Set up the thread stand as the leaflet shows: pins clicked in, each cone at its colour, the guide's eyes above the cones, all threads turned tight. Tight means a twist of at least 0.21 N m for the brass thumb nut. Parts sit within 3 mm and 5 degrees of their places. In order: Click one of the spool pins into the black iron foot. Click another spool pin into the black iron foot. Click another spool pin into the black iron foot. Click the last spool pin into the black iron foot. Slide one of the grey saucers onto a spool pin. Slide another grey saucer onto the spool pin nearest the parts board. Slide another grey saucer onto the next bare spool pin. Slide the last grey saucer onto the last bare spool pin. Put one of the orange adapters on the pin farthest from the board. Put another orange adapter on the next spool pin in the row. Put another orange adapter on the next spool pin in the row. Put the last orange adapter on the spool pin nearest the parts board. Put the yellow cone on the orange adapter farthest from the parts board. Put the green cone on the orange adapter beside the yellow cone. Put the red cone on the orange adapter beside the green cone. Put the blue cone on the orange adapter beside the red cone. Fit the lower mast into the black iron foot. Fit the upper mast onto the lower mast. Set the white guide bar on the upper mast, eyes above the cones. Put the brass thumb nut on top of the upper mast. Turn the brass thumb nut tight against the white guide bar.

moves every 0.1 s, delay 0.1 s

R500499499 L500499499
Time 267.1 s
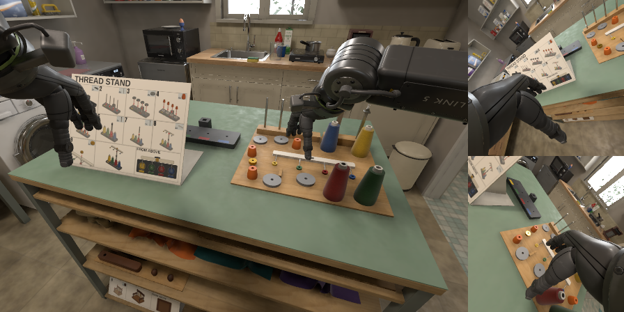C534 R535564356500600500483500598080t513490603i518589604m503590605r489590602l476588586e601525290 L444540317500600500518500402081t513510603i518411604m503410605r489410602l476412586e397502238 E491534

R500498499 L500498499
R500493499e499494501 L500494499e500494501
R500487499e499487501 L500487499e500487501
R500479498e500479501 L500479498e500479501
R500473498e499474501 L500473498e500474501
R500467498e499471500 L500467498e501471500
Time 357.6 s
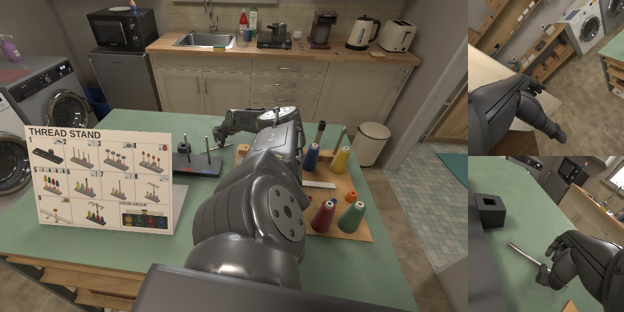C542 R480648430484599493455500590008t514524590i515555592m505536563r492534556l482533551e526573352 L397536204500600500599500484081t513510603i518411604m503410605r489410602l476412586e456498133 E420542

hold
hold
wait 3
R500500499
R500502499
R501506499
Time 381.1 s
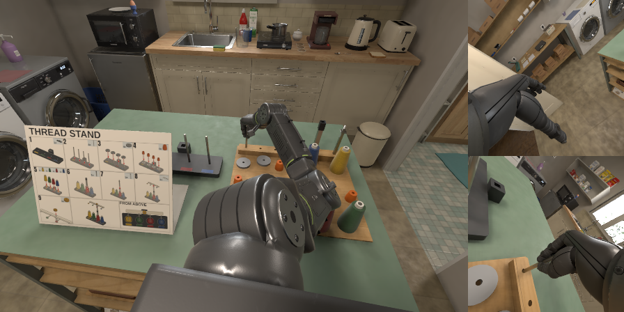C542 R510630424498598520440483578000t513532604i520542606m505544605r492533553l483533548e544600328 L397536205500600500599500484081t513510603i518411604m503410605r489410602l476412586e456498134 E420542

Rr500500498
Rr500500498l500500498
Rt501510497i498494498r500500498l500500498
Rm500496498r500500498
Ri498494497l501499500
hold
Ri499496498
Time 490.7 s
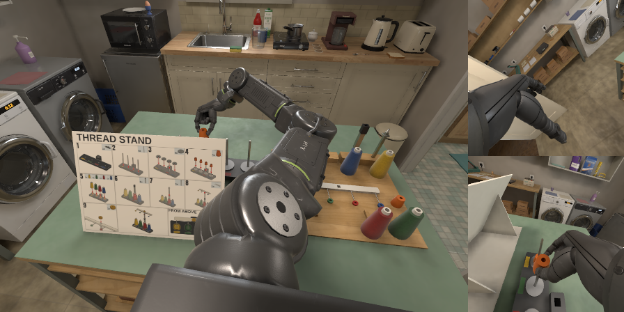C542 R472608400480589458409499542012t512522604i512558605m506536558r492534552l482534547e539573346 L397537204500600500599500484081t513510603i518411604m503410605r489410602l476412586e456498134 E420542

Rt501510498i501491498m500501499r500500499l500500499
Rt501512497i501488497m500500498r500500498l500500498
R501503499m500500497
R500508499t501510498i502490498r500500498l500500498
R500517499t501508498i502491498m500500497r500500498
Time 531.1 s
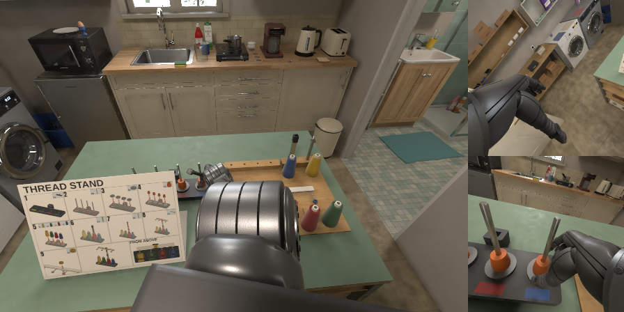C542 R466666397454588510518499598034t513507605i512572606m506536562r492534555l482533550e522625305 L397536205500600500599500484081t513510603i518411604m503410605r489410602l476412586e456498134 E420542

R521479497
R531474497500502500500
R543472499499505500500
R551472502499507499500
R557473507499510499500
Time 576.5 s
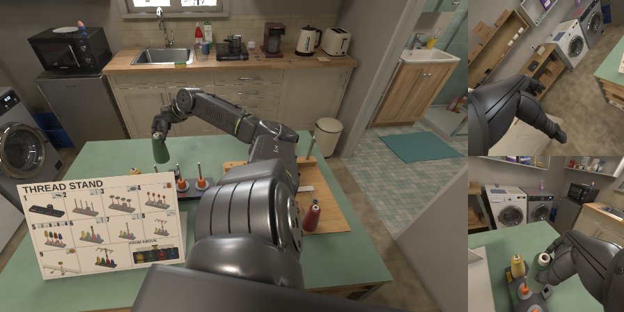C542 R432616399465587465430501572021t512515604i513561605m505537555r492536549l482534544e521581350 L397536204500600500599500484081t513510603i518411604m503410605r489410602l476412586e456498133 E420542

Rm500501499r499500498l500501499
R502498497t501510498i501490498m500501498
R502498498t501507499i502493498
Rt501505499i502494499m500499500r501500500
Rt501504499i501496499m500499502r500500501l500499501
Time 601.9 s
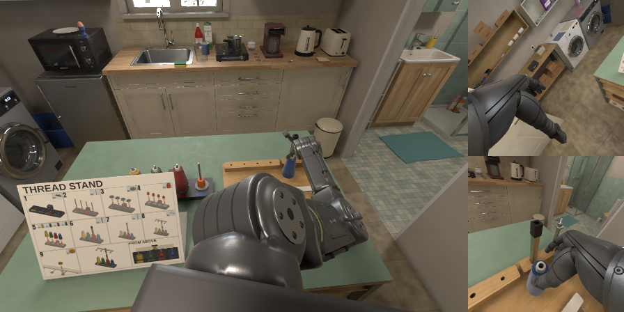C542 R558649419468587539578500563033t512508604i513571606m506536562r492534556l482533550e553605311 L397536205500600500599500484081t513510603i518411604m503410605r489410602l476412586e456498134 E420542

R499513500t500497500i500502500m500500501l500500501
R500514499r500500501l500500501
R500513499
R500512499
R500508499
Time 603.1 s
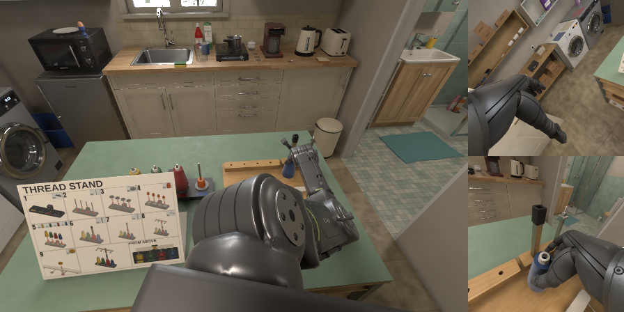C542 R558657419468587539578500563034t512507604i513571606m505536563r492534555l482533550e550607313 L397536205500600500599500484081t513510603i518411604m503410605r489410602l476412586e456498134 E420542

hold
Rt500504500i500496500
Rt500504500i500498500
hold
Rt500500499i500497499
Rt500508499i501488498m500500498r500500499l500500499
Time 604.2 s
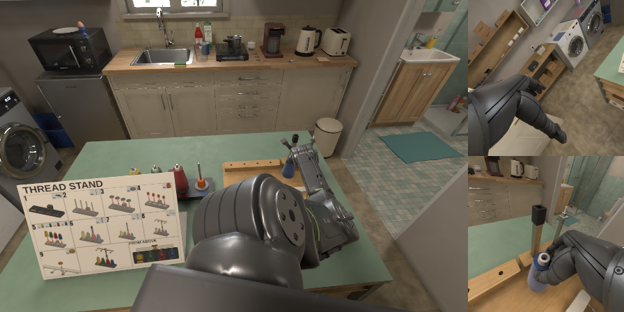C542 R558657419468587539578500563019t513516604i513560605m506536559r492534553l482533548e550607313 L397536205500600500599500484081t513510603i518411604m503410605r489410602l476412586e456498134 E420542

R499494498t501510499i501489498m500500497r500500498l500500498
R496487495500498500500t501507499i501492499r500500498l500500498
R490478491500496500500t500506499i500494499m500500498r500500498
R483467485500492500500t500504499i500495499m500501499r500501499l500501499
R475458478500488500500i500496499m500500501l500501500e523490476
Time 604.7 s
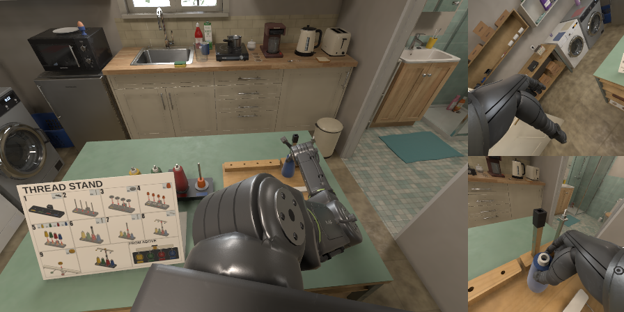C542 R556654418468587538577500564021t513515605i513560606m506536555r492534550l482533545e551607311 L397536205500600500599500484081t513510603i518411604m503410605r489410602l476412586e456498134 E420542

R469451473500485500500t501503500m500500502r500501501l500500501e526486474
R464449471500483500500m500500503r500500502l500500502e526483475
R460450471500482500500t501507499i501494499e517489480
R455453474500481501500t501511499i502492499m499500500r499500500l500501500e509495486
R450456477500481501500t501511498m500500498r499501498l500501498
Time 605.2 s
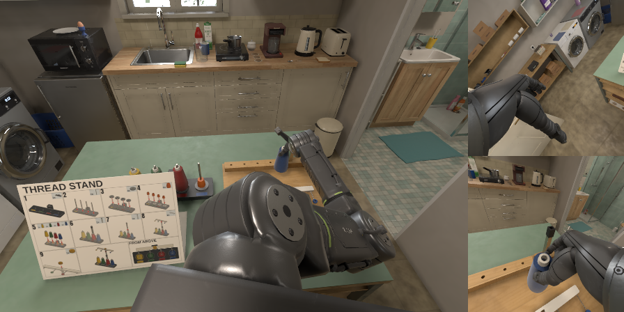C542 R544635408462587532563499578022t513514605i512560605m506537558r492535551l482534547e560602301 L396536205500600500599500484081t513510603i518411604m503410605r489410602l476412586e456498134 E420542

R445460480500481501500t500509499
R442462483500482500500t500506499i500492498m500500498r500501498
R440465485499482500500t500504500i500493499
R438470488499482500500t501503500i500495499m500500501r500500501l501499501
R436477492500481501500t501503500i501496500m500500502r500499502
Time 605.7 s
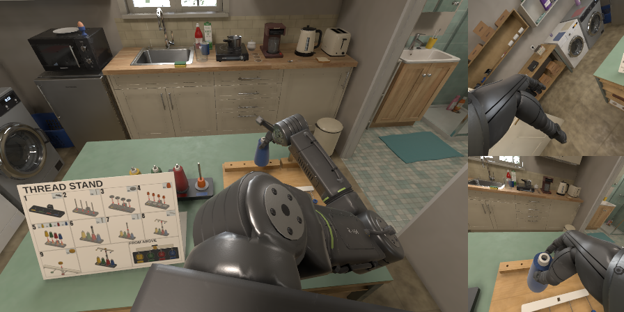C542 R521618399455587521541499591021t512515605i512560605m505537555r491536549l482535545e562600302 L397536205500600500599500484081t513510603i518411604m503410605r489410602l476412586e456498134 E420542

R433485497500481501500i500497499m500500503r500499503l501499502
R431492501500482501500t500503499e486495536
R432497503500483501500t500502499i500498499m500500502r500499502l500500502
R436501503500485501500t500504499i501496499m500500502
R445505501500488500500t501509499i501493499m500500501
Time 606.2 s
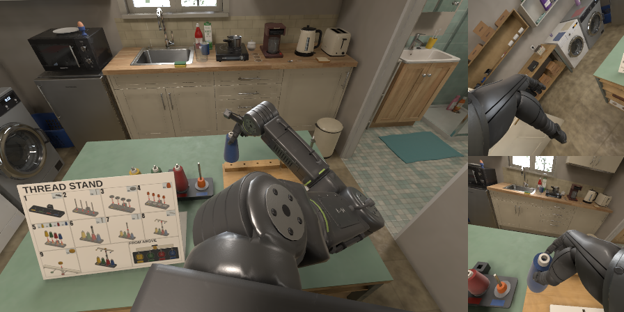C542 R493612397451587508516500599022t513514604i512561605m505537558r492534552l482533547e557598315 L397536205500600500599500484081t513510603i518411604m503410605r489410602l476412586e456498134 E420542

R456508499500491500500t501515498i502487498m500500499r500501499l500500499
R469508497t502522495i503480495m500500497r500500498l500500498
R481506497t501520495
R491504497t501514497i501485496m500500497r500500498l501501498
Rt501510498i500489497r500500498l501501498
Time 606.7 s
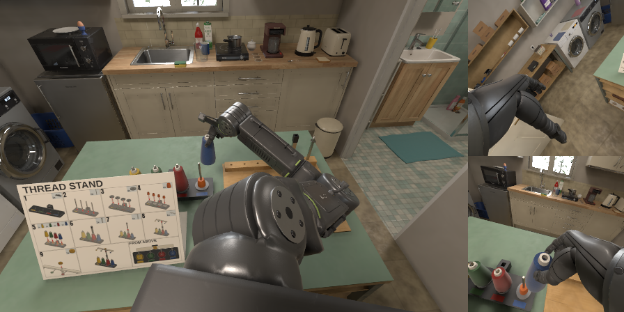C542 R475615397450587502504500600019t513516604i514560606m505537557r492534551l482534546e550599323 L397536205500600500599500484081t513510603i518411604m503410605r489410602l476412586e456498134 E420542

Rt501507499i500492498m500500498r500500498
Rt501506499i500494499m500501498r500501498l500500499
Rt501504500i501496500m500501500r500501500
Rm500500502r500501501l500500501
Rt501503500i501496500m500499503r500500502l500499502
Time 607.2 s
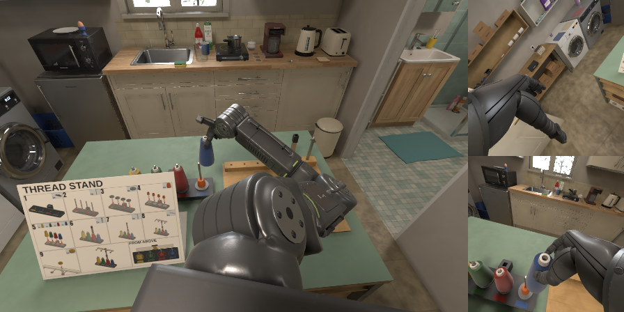C542 R474616396450587502504500600021t513515604i512561606m505537554r492535548l482534544e550599323 L397536205500600500599500484081t513510603i518411604m503410605r489410602l476412586e456498134 E420542

Ri500497499m500499503r500500502
Rt500502499m500500503r500499503l500499502
hold
Rt500502500m500500502l501500502
Rt501508499i501494499
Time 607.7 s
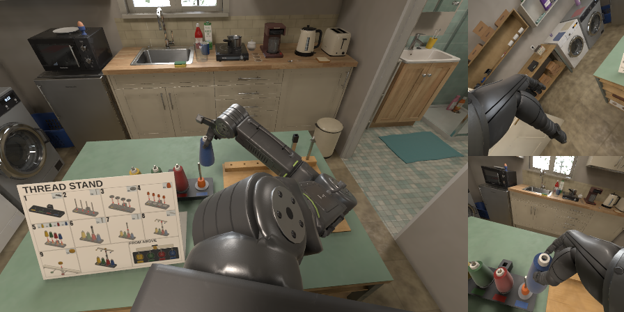C542 R474616396450587502504500600022t513514604i512561605m505537558r492534552l482533547e550599323 L397536205500600500599500484081t513510603i518411604m503410605r489410602l476412586e456498134 E420542

Rt501513498i502489498m500500499r500501499l500500499
Rt501518497i502484497m500500497r500500498l500500498
Rt501515497i502485496
Rt501512498i501487497m500500497r500500498l501501498
Rt501509499i501490498r500500498
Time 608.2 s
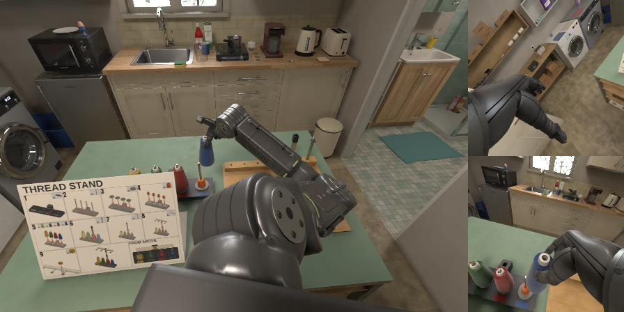C542 R474616396450587502504500600019t513516604i513560606m505536557r492534551l482533546e550599323 L397536205500600500599500484081t513510603i518411604m503410605r489410602l476412586e456498134 E420542

Rt501506499i501493499m500500498r500500498l500501498
Rt501505499i501495499m500501499r499501499
Rt500504499i500496499m500501501l500500501
Rt500503500m500500502r500500502
Rt500504500m500500503l500499502
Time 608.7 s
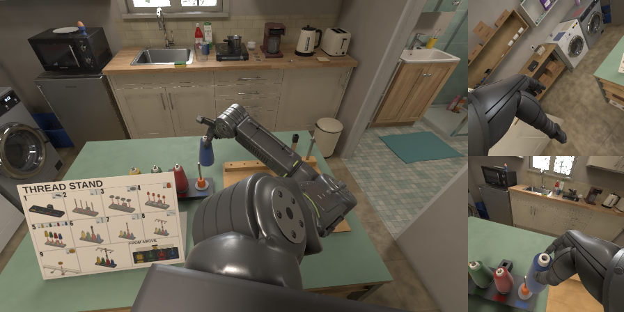C542 R474616396450587502504500600021t513515604i513560605m505537555r491535549l482534544e550599323 L397536205500600500599500484081t513510603i518411604m503410605r489410602l476412586e456498134 E420542

R498499499t501509499i501492499m500500501
R493500499500500499500t501510499m500500499r500501499l500500499
R484502500501500498500m500500498
R478506500501500497500t501506499i501493499e489497514
R478513500t500504499i501494499
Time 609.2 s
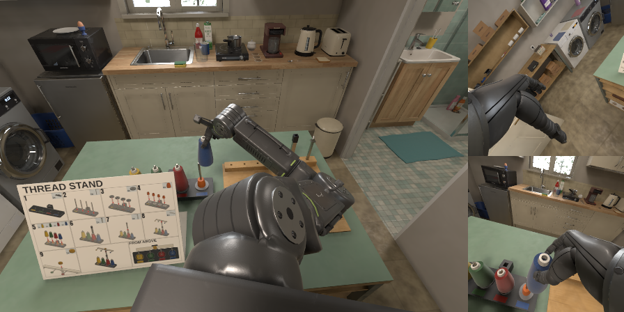C542 R472616397451587502504500600020t513516605i512561606m505537556r492535550l482534545e548599325 L397536205500600500599500484081t513510603i518411604m503410605r489410602l476412586e456498134 E420542

R483521500500500498500t500503499i501495499m500500501r500499501l500500501
R491530499i500496499m500500503r500499502
R497535499t500503500i500497500l501500502
R500538498t500505500i500496500m500500503r500500502
R501539499t501507499i501494499m500500501r500500501
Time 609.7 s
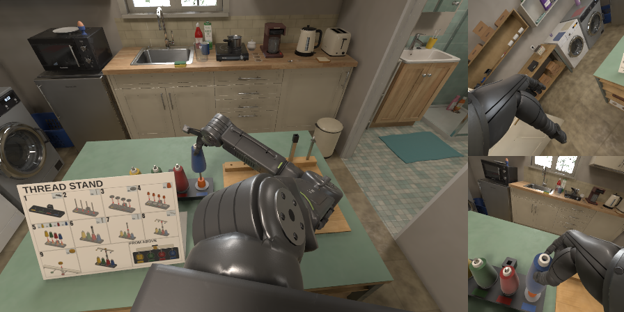C542 R465626397454589502504500600021t512514604i512560606m505537557r492534551l482534546e544601326 L397536205500600500599500484081t513510603i518411604m503410605r489410602l476412586e456498134 E420542

R501537499t501505500i501495499
R501535499t501503500i501496499e497509493
R501530498
R501525498t500503499i500497499m500500501l500499501
R501520499t500502500r500500501
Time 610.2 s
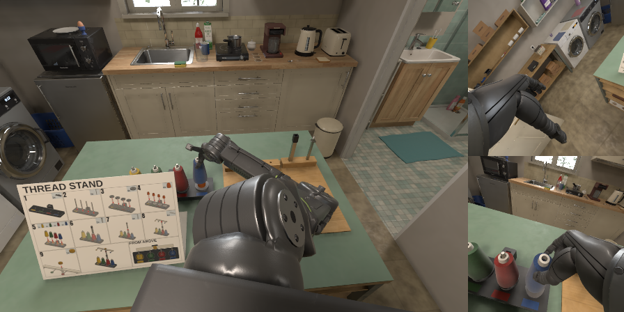C542 R465642397454589502504500600021t513514605i513560606m505537558r492534552l483534547e542606323 L397536205500600500599500484081t513510603i518411604m503410605r489410602l476412586e456498134 E420542

R501516498
R501511499t501508499i501494499
R501506499t501513498i501490499m500500498r500500498l500501499
R501503499m500500497l500500498
Rt501509498i501490498r500500498l500500498
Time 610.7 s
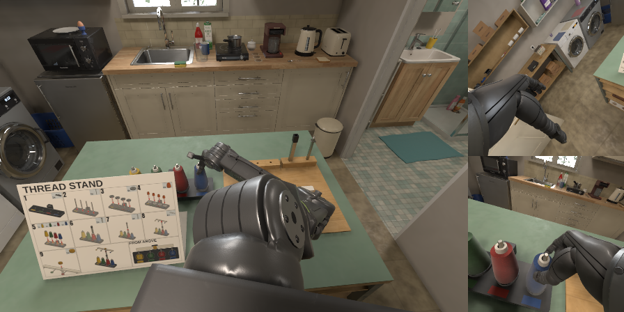C542 R465649397453588502504499600020t513515605i513560605m505537559r492534553l482533547e541608321 L397536205500600500599500484081t513510603i518411604m503410605r489410602l476412586e456498134 E420542

Rt500507499i501493498m500500497r500500498l500500498
Rt500505499i501495499
Rt500504499i500496499m500501500l500501500
Rt500504500i500496500m500500502r500500501
Rt500502500i500498500m500500501r500500501l500500501
R501499499t500501500i501500500m500500499r500500499l500499500
Rt500499500i500501500r500500499
Rt500499500i500502500m500500499l500500499
Rt500498500i500502500
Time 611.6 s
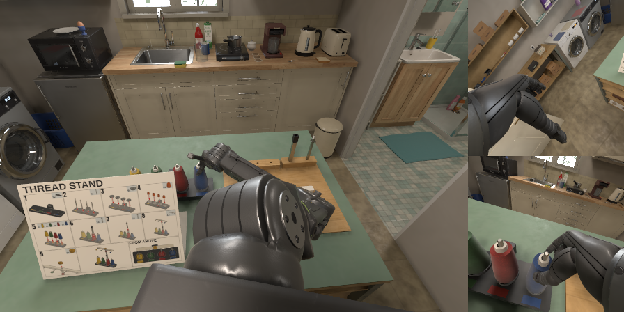C542 R465649397454589502504499600023t513513605i513562606m505537555r492534550l482533545e541608321 L397536205500600500599500484081t513510603i518411604m503410605r489410602l476412586e456498134 E420542

Rt500497500i500503500
Rt500492500i500509500m500499503r500500502l500500501
Rt500493500i500510500m500500505l500500503
Rt500496500m500500505
Rm500500504r500500502l500500502
R501498499
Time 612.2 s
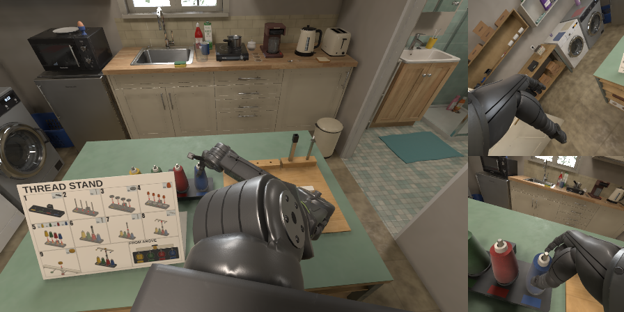C542 R465649397454589502504499600036t512506605i513573606m505537560r492534552l481533548e541608321 L397536205500600500599500484081t513510603i518411604m503410605r489410602l476412586e456498134 E420542

R501497499m500500502r500500502l501500501
R501494499r500500503l501499502
R501489499r500500502l500500501
R501483499l500500501
R503478500l500500501
R509475502500503500500r500500501
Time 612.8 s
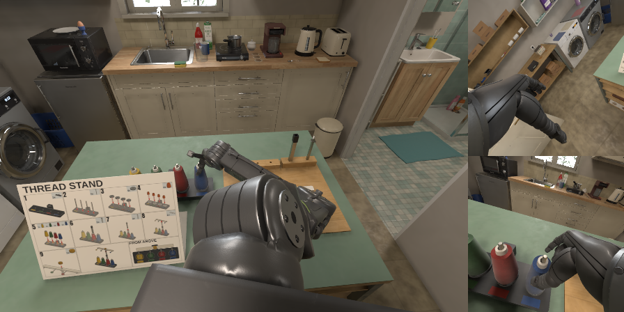C542 R465646397454589502504499600036t512506605i513573606m505537562r492534555l482533549e542607322 L397536205500600500599500484081t513510603i518411604m503410605r489410602l476412586e456498134 E420542

R517475505500507500500
R528476508499512499500
R539477511499517499500e510494496
R547478514498520498500
R551479516498522498500
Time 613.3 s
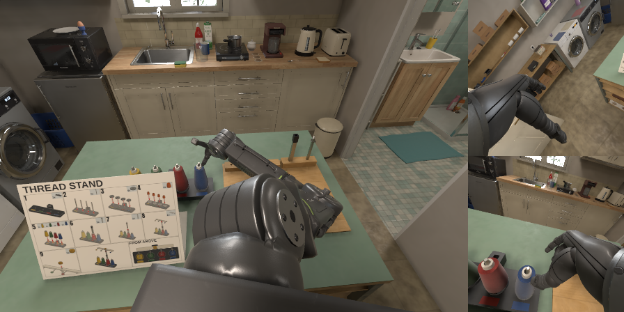C542 R473637400455589507516500599036t512506605i513573606m505537562r492534556l482533550e545605322 L397536205500600500599500484081t513510603i518411604m503410605r489410602l476412586e456498134 E420542

R553481517499523498500
R554484517499524498500
R554489517500524498500e505498497
R555493518501524498500e504498498
R555496518502524498500e503499499
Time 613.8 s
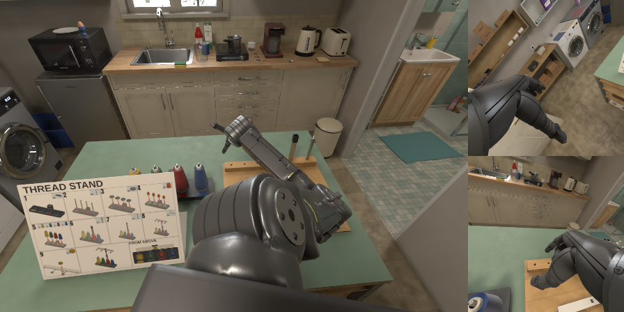C542 R495629408461590519547502588036t512506605i513573606m505537562r492534556l482533550e548604320 L397536205500600500599500484081t513510603i518411604m503410605r489410602l476412586e456498134 E420542

R556498518502524498500e501500500
R556499518502524498500e500499502
R556499518502524498500
R556500518501524498500
R555501518500523498500
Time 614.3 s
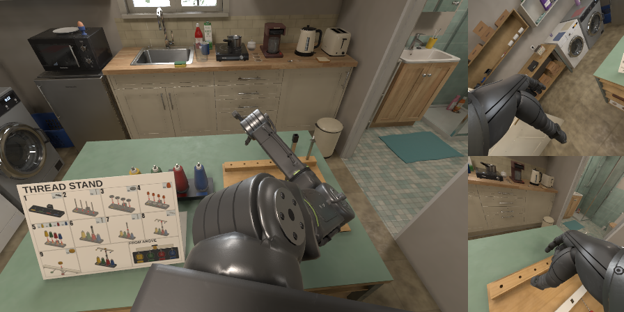C542 R518628417472590532574499568036t512506605i513573606m505537562r492534556l482533550e548603320 L397536205500600500599500484081t513510603i518411604m503410605r489410602l476412586e456498134 E420542

R555502518499523498500
R554503518498523499500e493489519
R554504518497524499500e492485523
R554505518495524499500
R552506517495522499500
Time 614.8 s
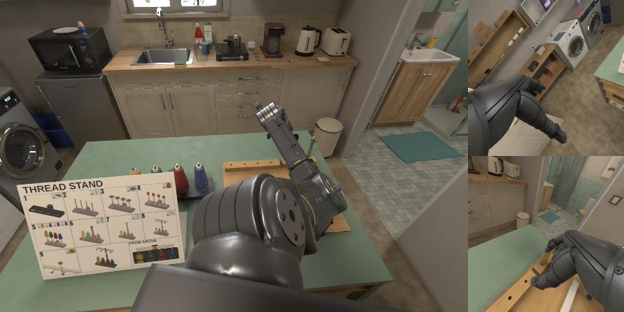C542 R541630425485591538592499540036t512506605i513573606m505537562r492534556l482533550e546600326 L397536205500600500599500484081t513510603i518411604m503410605r489410602l476412586e456498134 E420542

R547505516495520499500
R538504513497516499500
R527502509498512499500
R516501504499508499500
R508500501
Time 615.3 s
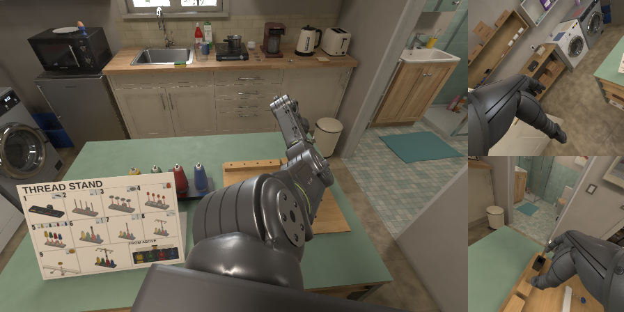C542 R560632432494594534599501514036t512506605i513573606m505537562r492534556l482533550e540592337 L396536204500600500599500484081t513510603i518411604m503410605r489410602l476412586e456498133 E420542

hold
hold
hold
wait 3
Rt500505500i500496500
R501500499t500510500i500491500
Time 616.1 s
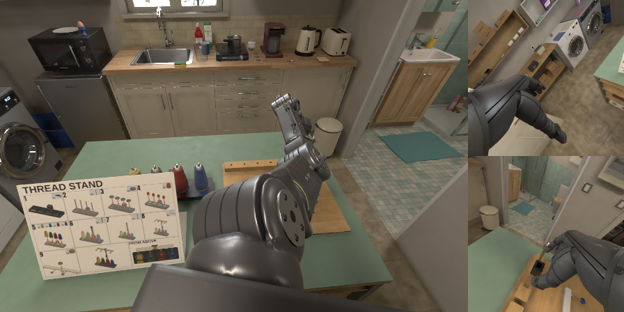C542 R562632433496594534599500511036t512506605i513573606m505537562r492534556l482533550e539590339 L396536204500600500599500484081t513510603i518411604m503410605r489410602l476412586e456498134 E420542

R501501499t500510500i500490500
R500503500t500506499i500495499r500500499l500500499
R500504500t500499500i500498500r499500500l501500500
R500505500t500499500i500497500
R500506500t501510499i501487498m500500499r500500499l500500499
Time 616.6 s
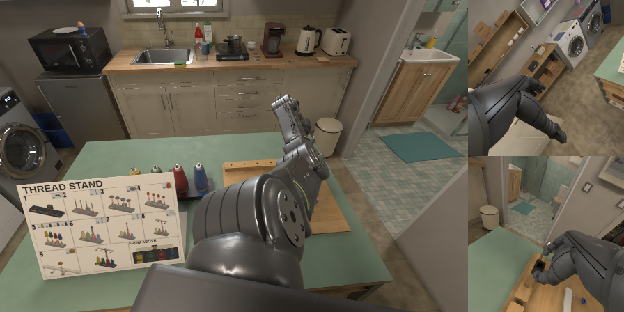C542 R562633433496594534599500511022t513516604i513564605m505537562r492534555l482533550e538590339 L396536204500600500599500484081t513510603i518411604m503410605r489410602l476412586e456498134 E420542

R500508499t500502500i500499500m499500500r500499500l499500500
R501510499l500500501
R501511499m500500501r500500501l500500501
R501509499
R500506499
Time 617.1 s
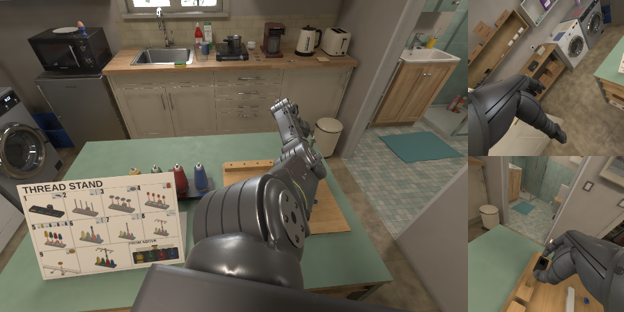C542 R562637434497594534599500510019t513517604i513561606m505537562r491533556l482533550e537591340 L396536204500600500599500484081t513510603i518411604m503410605r489410602l476412586e456498134 E420542

R500503499
hold
hold
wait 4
Rt500506500i500494500
hold
